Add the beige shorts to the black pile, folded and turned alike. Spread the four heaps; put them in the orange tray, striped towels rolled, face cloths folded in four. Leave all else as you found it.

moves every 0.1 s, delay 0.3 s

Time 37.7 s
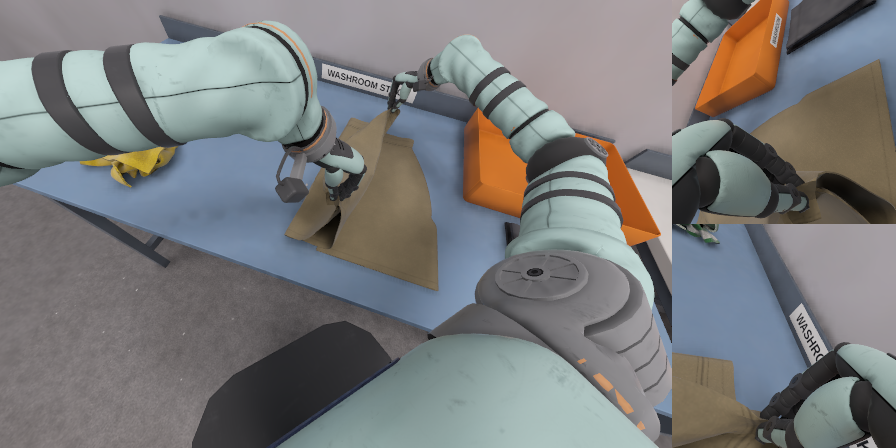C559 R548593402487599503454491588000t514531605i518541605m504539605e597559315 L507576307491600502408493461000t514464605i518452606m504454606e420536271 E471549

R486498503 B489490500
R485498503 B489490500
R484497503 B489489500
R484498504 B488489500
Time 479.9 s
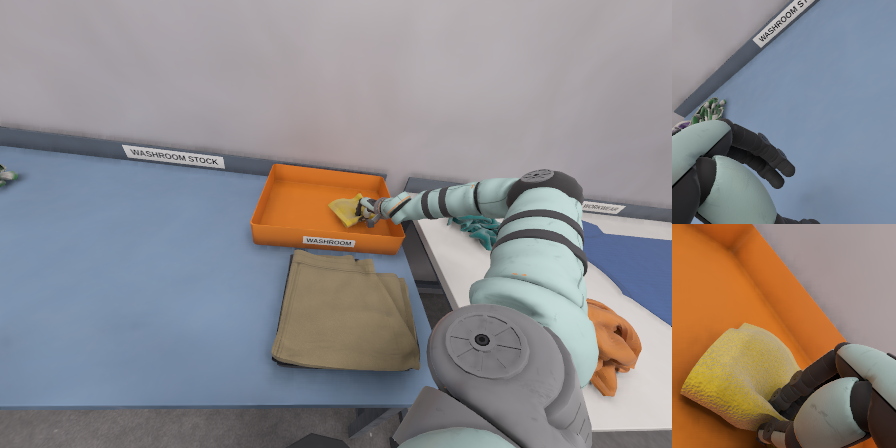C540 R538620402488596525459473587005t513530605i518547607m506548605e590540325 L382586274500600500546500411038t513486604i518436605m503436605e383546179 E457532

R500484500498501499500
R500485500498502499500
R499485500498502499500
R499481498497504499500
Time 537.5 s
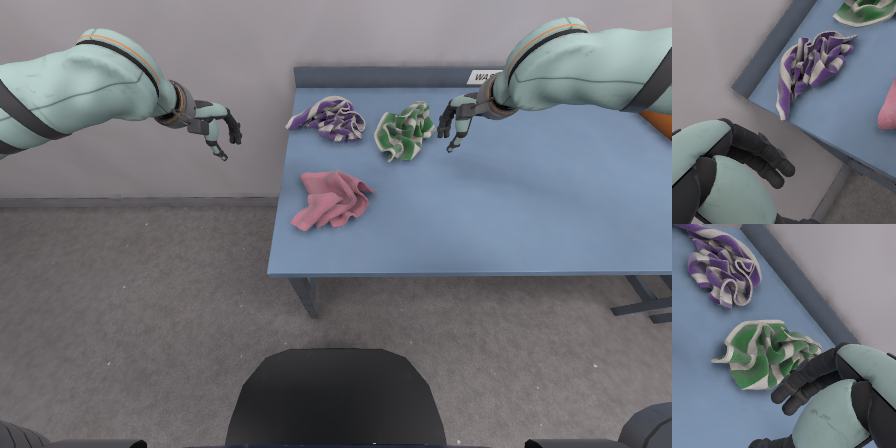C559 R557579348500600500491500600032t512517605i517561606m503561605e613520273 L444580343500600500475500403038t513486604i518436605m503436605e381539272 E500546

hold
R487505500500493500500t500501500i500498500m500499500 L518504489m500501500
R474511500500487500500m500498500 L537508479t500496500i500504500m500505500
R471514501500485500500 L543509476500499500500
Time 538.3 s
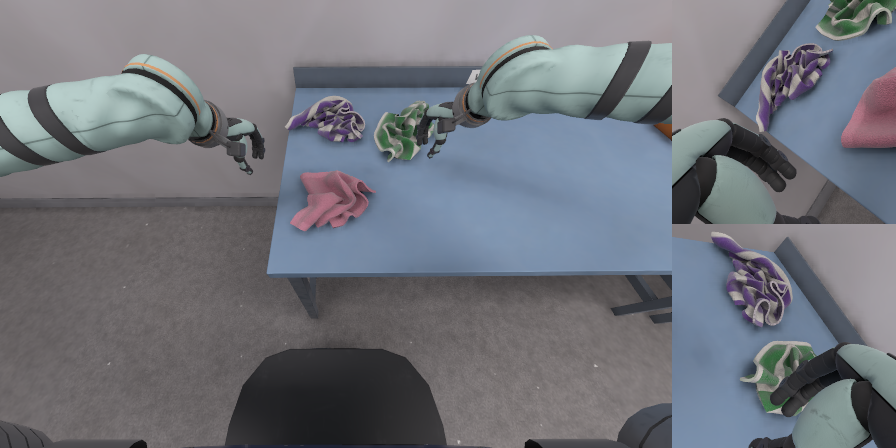C559 R547584349500600499472501596029t512518605i517560606m503560605e609523278 L459584335500600500476500403031t513483604i518439605m503440605e385541278 E500546

R473515500500489501500 L539516486t499500500i500500501m500500501
R474515501500490500500 L538517488t500491498i500506499m500504499
R474515501500491500500e482510515 L538517488t499505502i500498501m500499501
R474515500501491501500e482511514 L538516488t500504501m500499500
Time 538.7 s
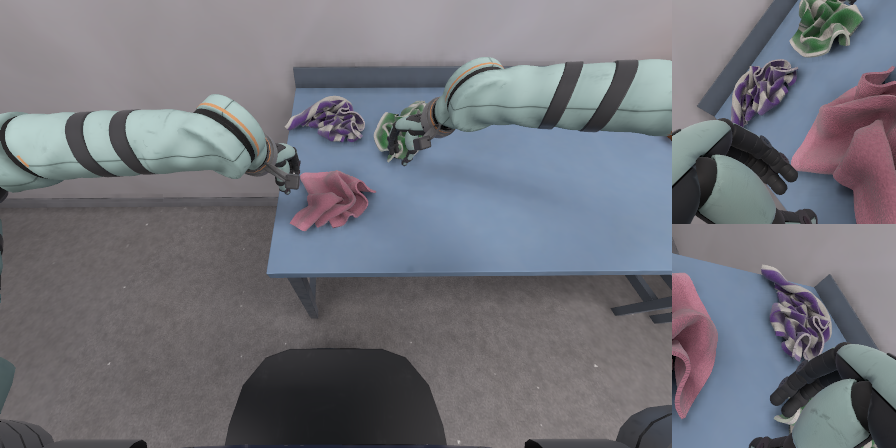C559 R534591349500600500452500588028t513519605i517560606m503560605e604527285 L478590326500600500476500403020t513475603i518443605m504443605e396543289 E500546

R476514500501491501500 L535515489
R485508500500494500500 L521509492
L507502496t500501500
hold
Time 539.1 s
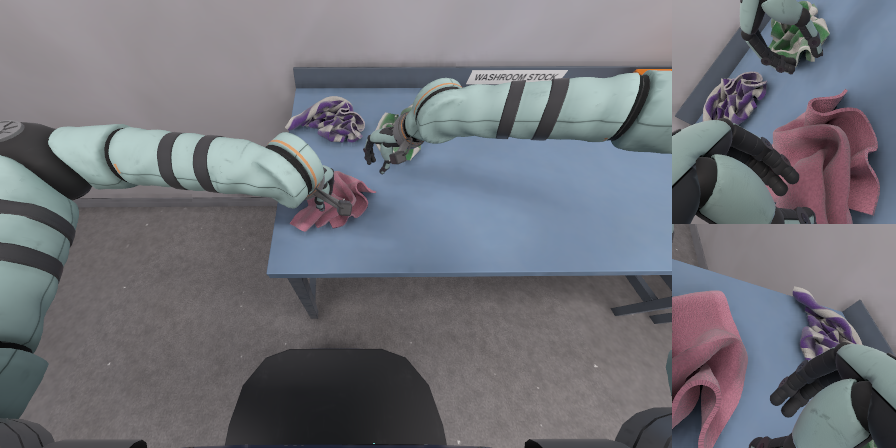C559 R522599350500600500440500580028t513519605i517560606m503560605e596532291 L495598322500600500476499403022t513478604i518443605m503443605e412549297 E500546

hold
hold
hold
L499499500
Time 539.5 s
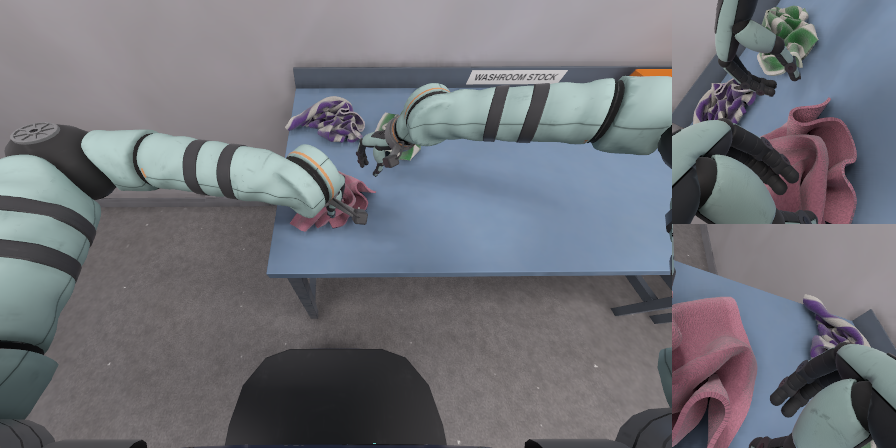C559 R520600350500600500437501578028t513519605i517560606m503560605e593534293 L498600321500600500476500403025t513479604i518442606m503442605e418550299 E500546

hold
hold
hold
R499501496502504501500t500496500i500505500m500505500 L500504496500495500500
R499505494503509502500 L501510493500490500500
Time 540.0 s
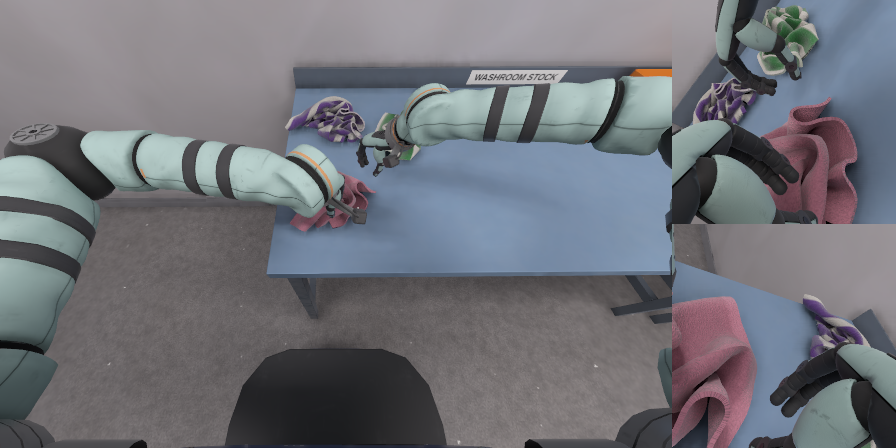C559 R520600350500600500437501578028t513519605i517560606m503560605e593534293 L498600321500600500476500403025t513479604i518442606m503442605e417551299 E500546

R499506494503510502500t500496500i500504500m500504500 L502511492500489500500
R498506494503510502500 L502511492500489500500
R498506494504510502500 L501512492500489500500
R499507494504509501500 L501512493501489500500
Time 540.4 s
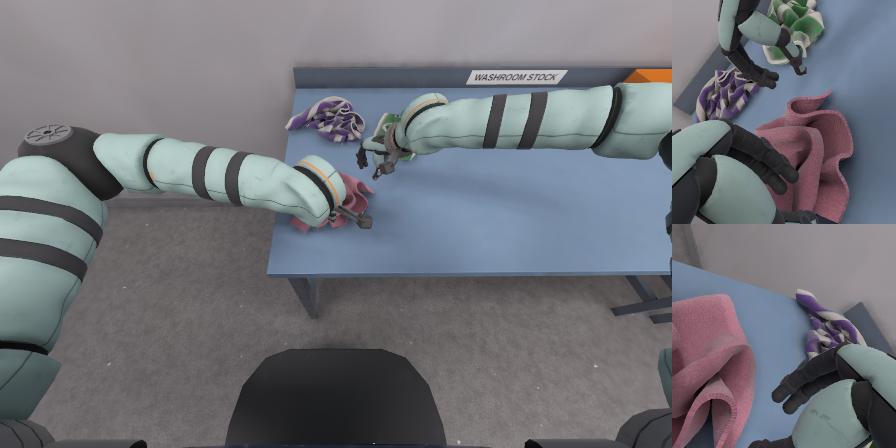C559 R519602349498600502444497583035t512516605i517564606m503564605e594535293 L498604319500600500485500401025t513479604i518442606m503442605e420551300 E500546

R499508495502505501500 L501512496501493500500
R499510496 L500512498500498500500
R500510498 L499513499
R500510498 L499512500
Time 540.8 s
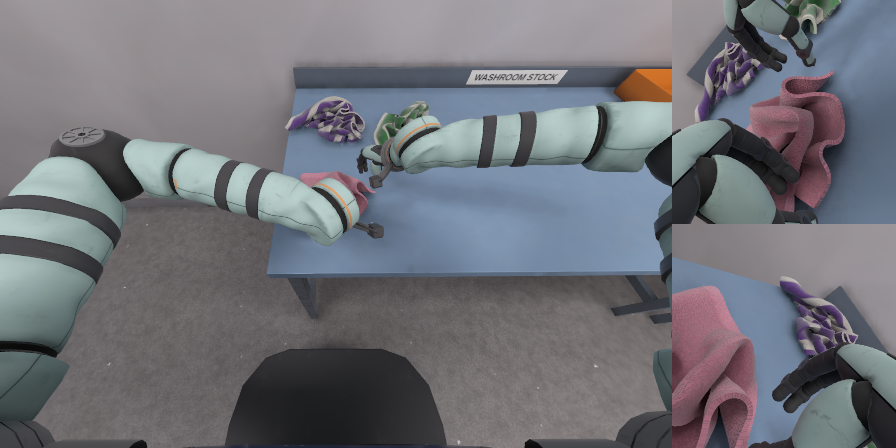C559 R519605348497600507455492589037t512515605i517564606m503564605e595538293 L499609317500600500500500400025t513479604i518442606m503442605e425553301 E500546

R499508498 L500507503
R499505499 L500502506
R500504499 L500499507
R500504499 L499498507
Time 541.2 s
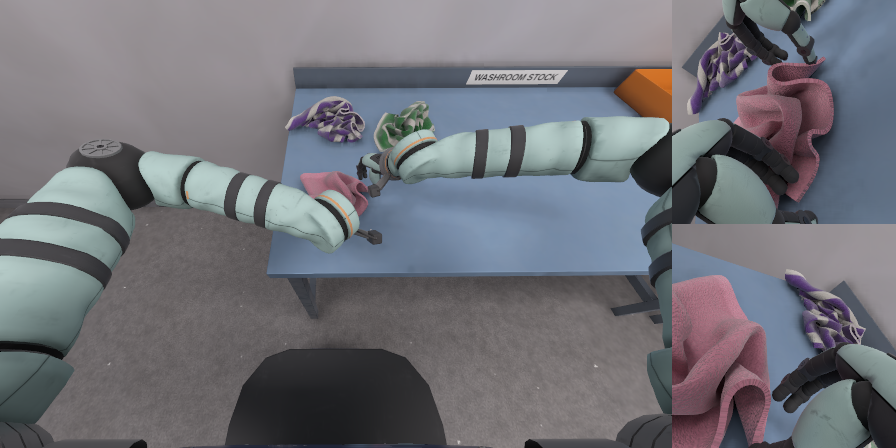C559 R519611347496600508456491590037t512515605i517564606m503564605e595542294 L499615317500600500502500400025t513479604i518442606m503442605e426557301 E500546

R500504499 L499498507
R500504499 L500499507
R500504499 L500499508
R499504499 L499499507
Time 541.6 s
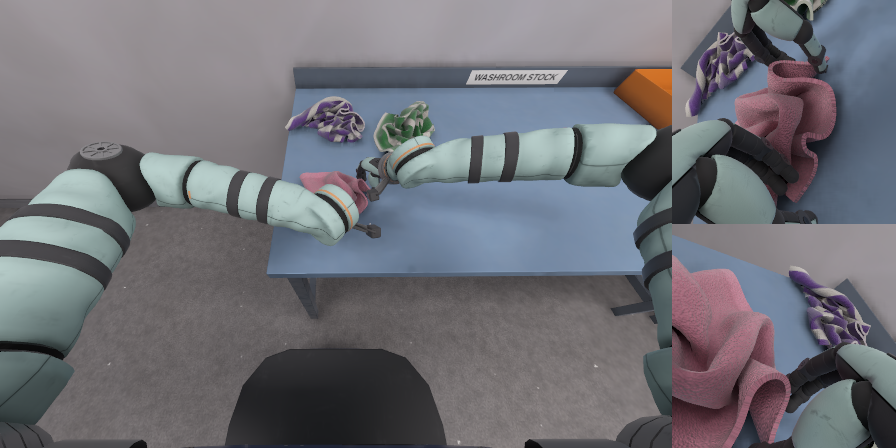C559 R519614347496600508456491590037t512515605i517564606m503564605e594544294 L499616321500600500502500400024t513479604i518442606m503442605e426558301 E500546

R499503499 L499500504
R499502500 L500502500
R499502500 L500503499
R499502500 L499503499
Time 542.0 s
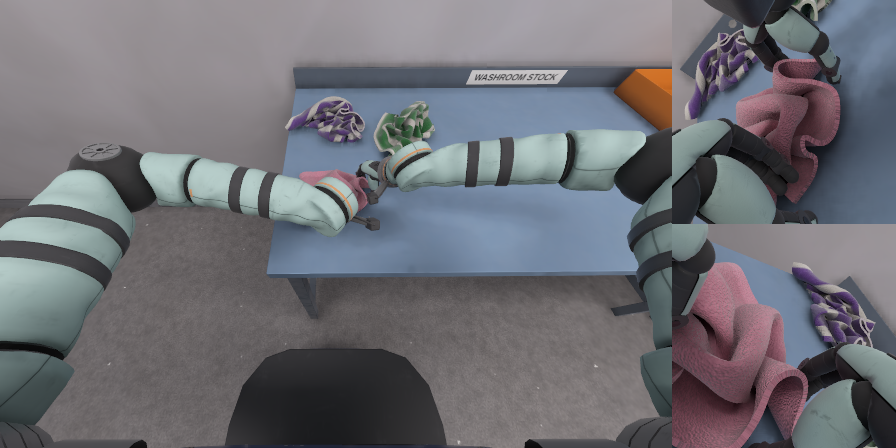C559 R519616347496600508456491590037t512515605i517564606m503564605e594546294 L499616324500600500502500400024t513479604i518442606m503442605e425558301 E500546

L499502498m500499501
hold
Lm500499501
hold
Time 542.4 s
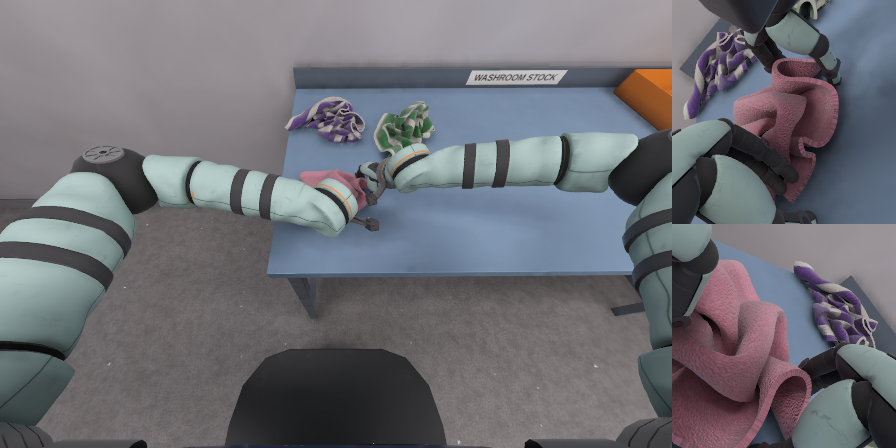C559 R519617347496600508456491590037t512514605i517564606m503564605e594547295 L499617325500600500502500400024t513479604i518442606m503442605e425559301 E500546

Rt501504500i500496500m500497500
Rt500506500i500494500m500495500
Rm500495500
Rt500506500i500494500m500495500 Li500500499
Rt500505500i500494500m500495500
Rt500505500i500494500m500495500 L500501499
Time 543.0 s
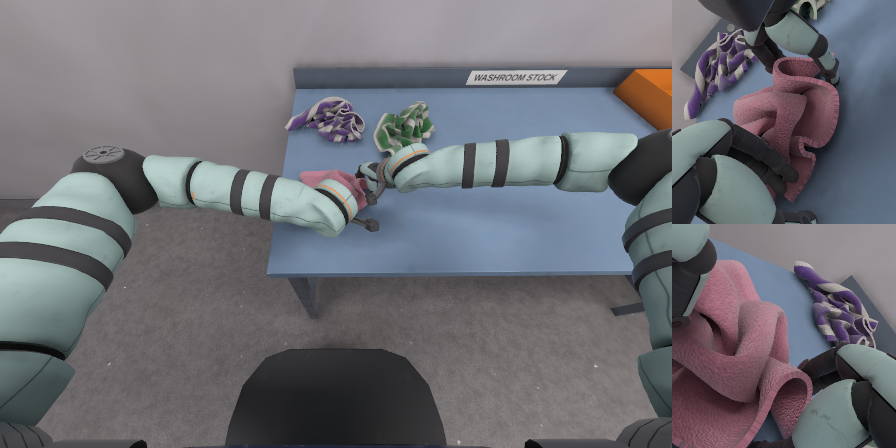C558 R519617347496600508456492590031t512517605i517560606m503561605e594547295 L499617325500600501502501400025t513479604i518442606m503442605e425559301 E500546

Rt500505500i500493500m500495500
Rt500505500i500493500m500495500
Rt500505500i500493500m500495500 Li500500501
Rt500505500i500492499m500495500
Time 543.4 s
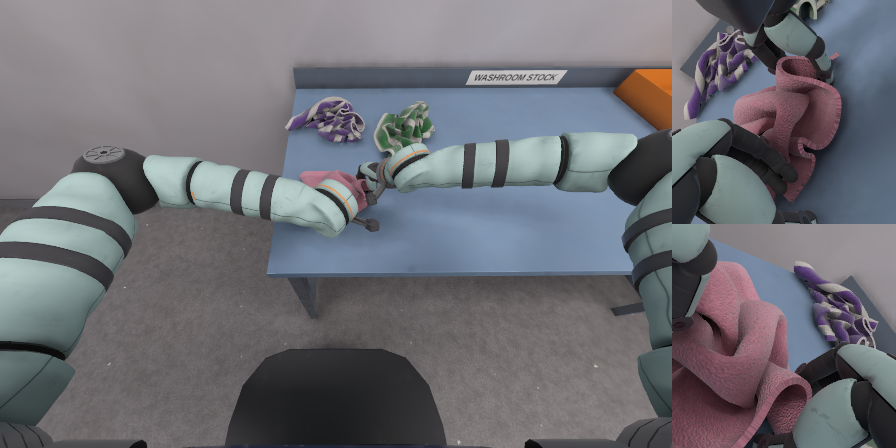C559 R519617347496600508456491589020t512522605i517554606m504555605e594547295 L499617325500600501502501400025t513479604i518442605m503442605e426559301 E500546

Rt500505500i500492499m500495500
Rt500505500i500492499m500495500
Rt500506500i500493499m500495500
Rt501507499i500493498m500495500
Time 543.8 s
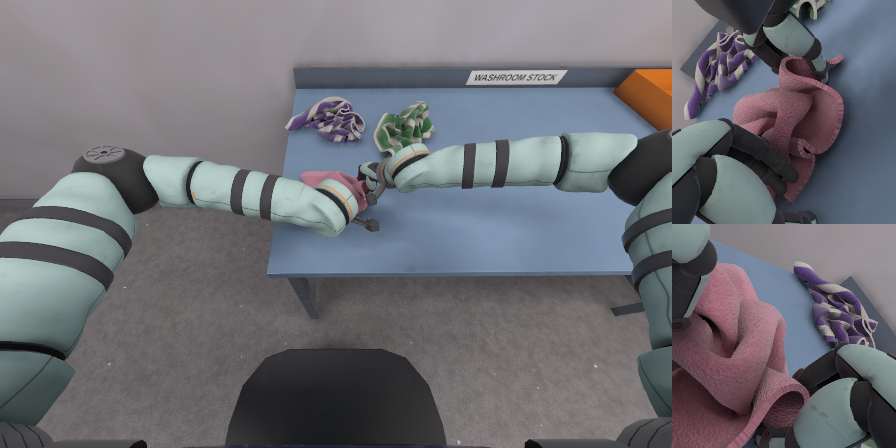C559 R519617348496600508456491589008t512528605i518547606m504549605e594547295 L499617325500600501502501400024t513479604i518442605m503442605e426559301 E500546

Rt501508499m500495500
Rt501504499i500497499m500495500 Lm500498500
Rm500494499
Rt502513496i499491497m500496498
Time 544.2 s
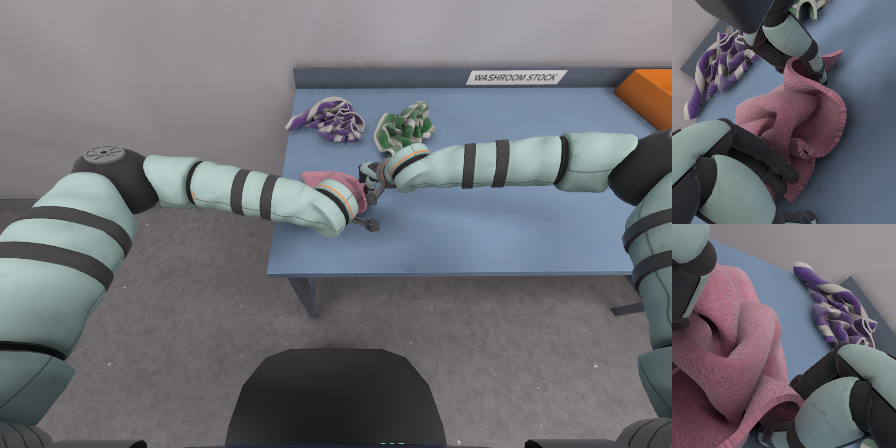C559 R519617348496600508456491589002t512529606i518543606m504544606e594547295 L499617325500600501502501400024t513479604i518442606m503442605e426559301 E500546

Rt503529488i497482492m501492495
Rt506541477i496475485m501488492
Rt507543474i495473483m501487491 Li501499499m500499501
hold
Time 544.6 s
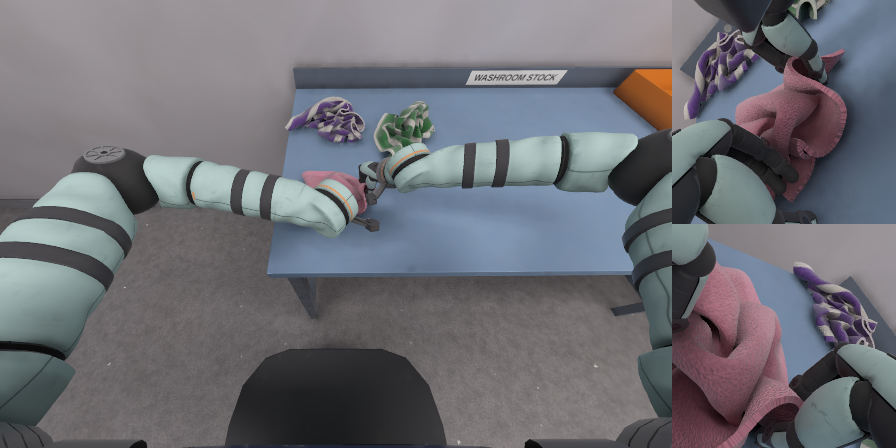C558 R519617348496600508456491589001t512529606i519542605m503542606e594547295 L499617325500600501502501400025t513479604i518442606m503442605e426559301 E500546

hold
Lm500499501
hold
Li500500501
Li499500501
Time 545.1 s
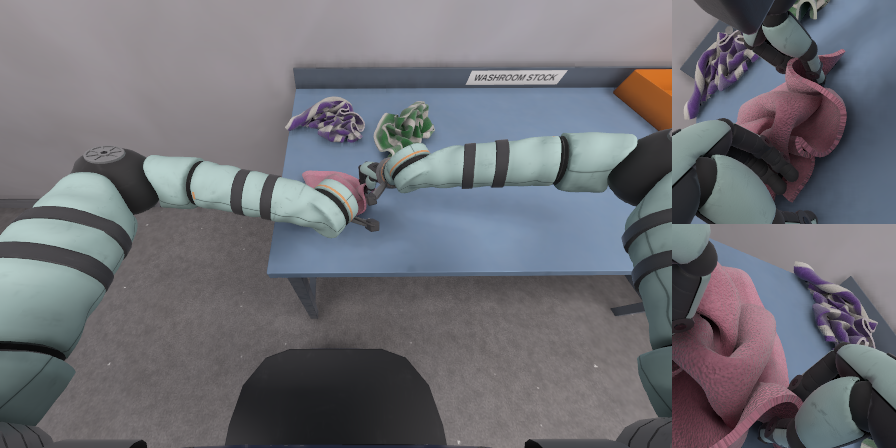C559 R518617347496600508456491589000t512532605i518541605m503543605e594547295 L499617325500600501502501400025t513479604i518442605m503442605e426559301 E500546

hold
hold
Li500501500m500499501
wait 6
Lm500498501
hold
hold
R501494499 Li500499500
R502488499
R502484500e500487500
R502484499t507540475
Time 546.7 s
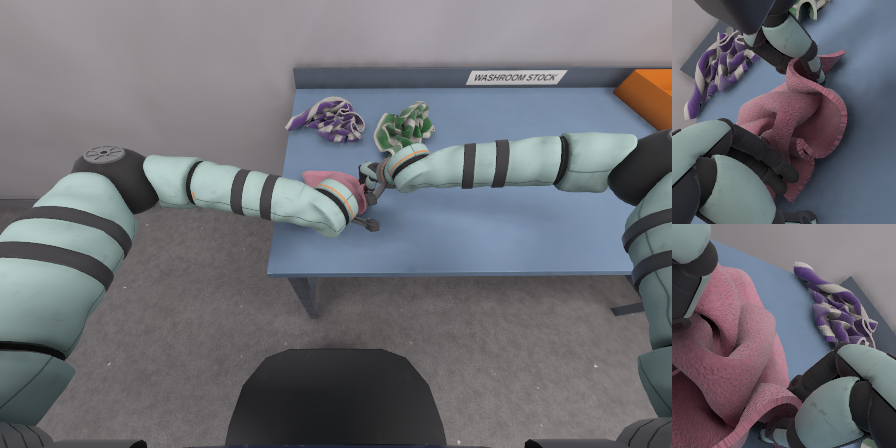C558 R519617347496600508456491589000t512532605i518541605m503543605e594547295 L499617325500600501502501400025t513479604i518442605m503442605e426559301 E500546

R502484499
R503485499
R509487497500501500500
R516489494
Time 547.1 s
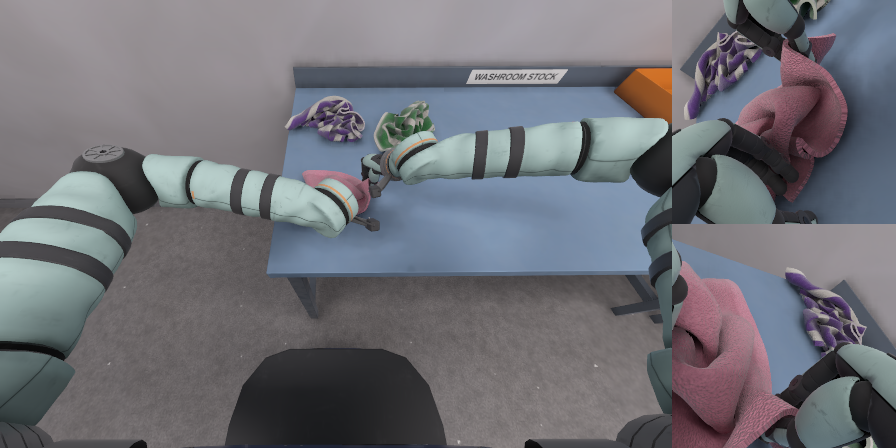C559 R520610347496600508456491590000t512532605i518541605m503543605e595542294 L499617324500600501502501400025t513479604i518442605m503442605e426559301 E500546

R519490493500502500500
R519490493
R518491493499502499500
R518491492
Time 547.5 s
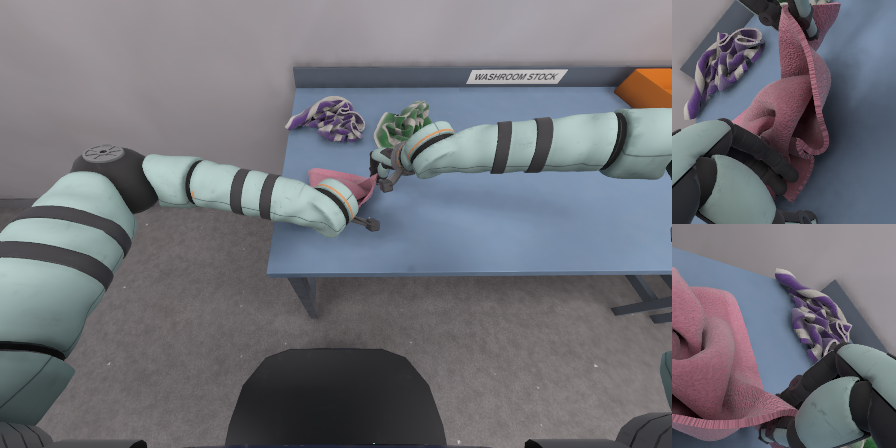C559 R525605346496600508458491590000t512532605i518541605m503543605e599539291 L499617324500600501502501400025t513479604i518442605m503442605e426559301 E500546

R518490493500501500500 Lm501498500
R518491493500502500500
R518498490499502500500 Li500501500
R519504488499502500500 L499501499
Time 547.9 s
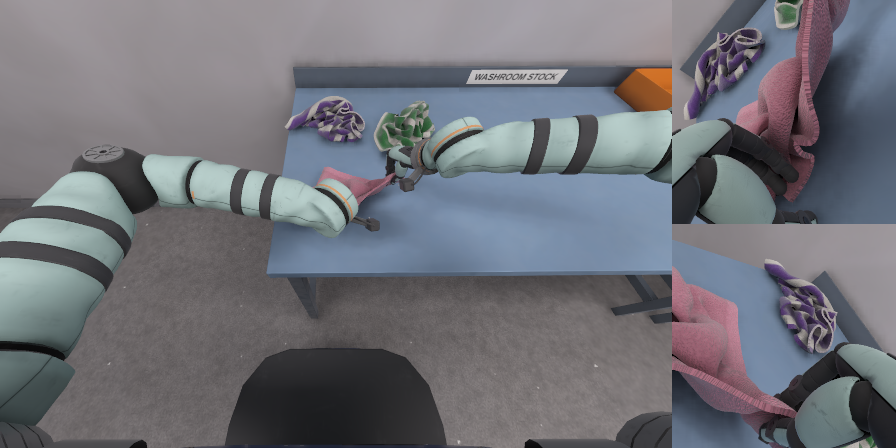C559 R533602343497600508460491591000t512532605i518541605m503543605e606535286 L499617324500600501502501400025t513479604i518442605m503442605e426559301 E500546

R519507487500502500500 Lm500498501
R518508487500503500500
R518507487e511500487
R519507487500502499500e511499486 Li500499500
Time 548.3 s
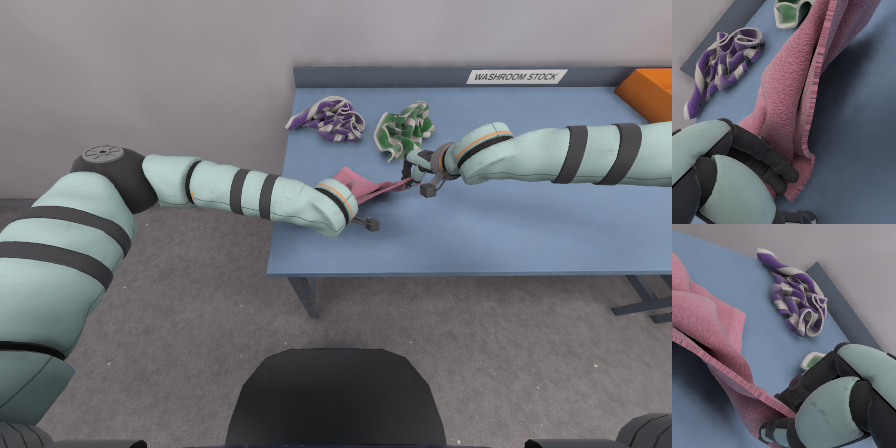C559 R542602339497600508463491592000t512532605i518541605m503543605e612534279 L499617324500600501502501400025t513479604i518442605m504442605e425559301 E500546

R519507487500503499500e511501486 Lm499498501
R517506488e508501488 Li500499500
R510504493499501500500
R504500497 Lm499500501
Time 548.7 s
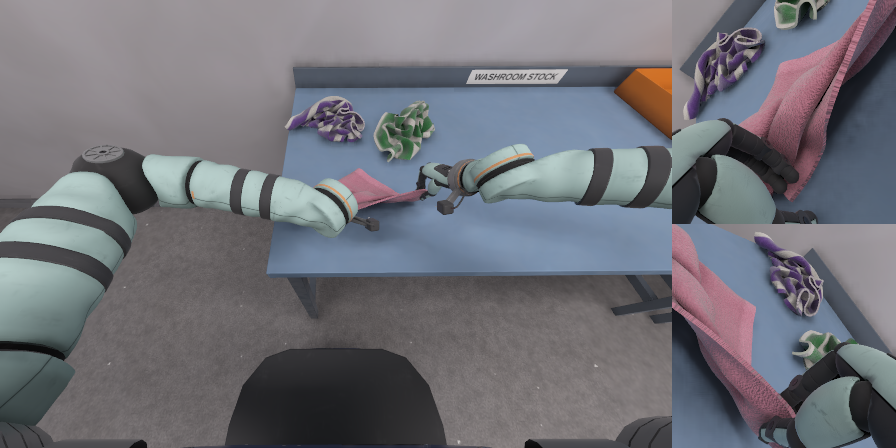C559 R551606333497600509466491594000t512532605i518541605m503543605e618535272 L499617324500600501502501400025t513479604i518443605m504441605e425559301 E500546

hold
R499498499
Lm500501500
R497500499 L499498499
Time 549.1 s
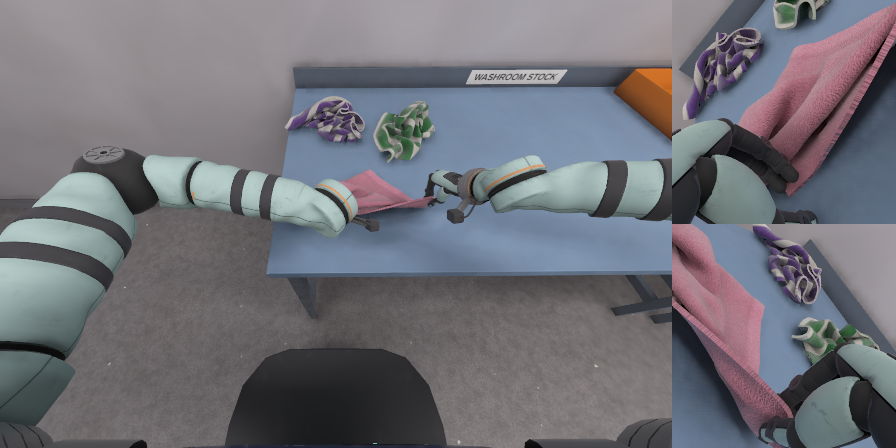C559 R554608331497600508468492594000t512532605i518541605m503543605e620535268 L499617324500600500502500400025t513479604i518442605m503441606e425559301 E500546

R495502499 L499495498m500501499
R495502499 L499493498m500502499
R495502499 L500492498500501500500
R495502499 L501489499500506500500m500501500
R495502499 L501485500500511500500m500499500
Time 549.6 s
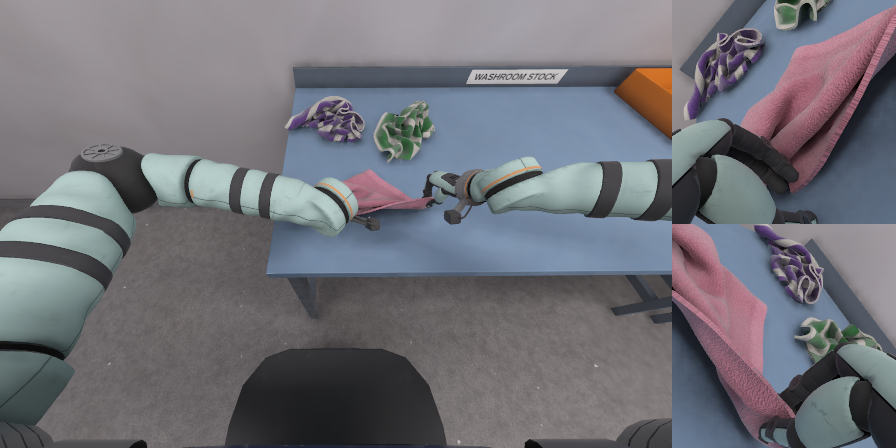C559 R553609330497600508468492594000t512532605i518541605m503543605e620536269 L499616324500600500502500400025t513479604i518442605m503442606e425559301 E500546

R495502499 L500484500500513500500m500499500
R496502499 L500486499500513500500
R497501499 L501491500500514500500
L501496500500515500500
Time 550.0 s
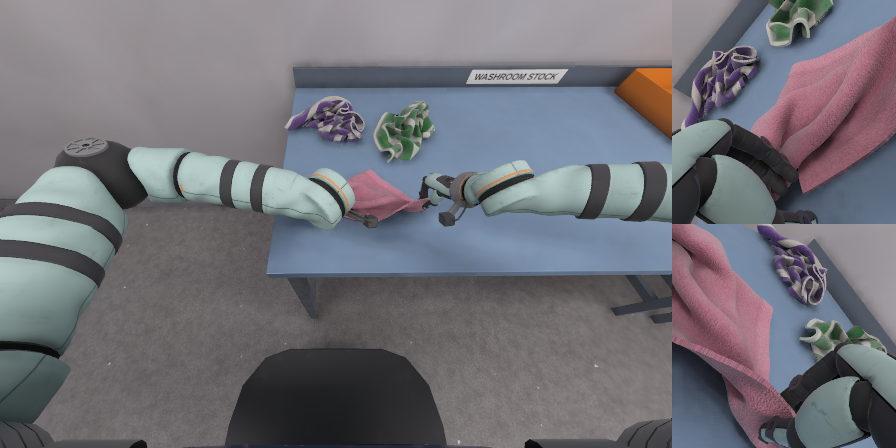C559 R552610330497600508468492594000t512532605i518541605m503543605e619537271 L499611324500600500490500400025t513479604i518442605m503442605e423557301 E500546

L500498501500515499500
L501499501500515499500
L500499500500515500500
L500498500500516500500
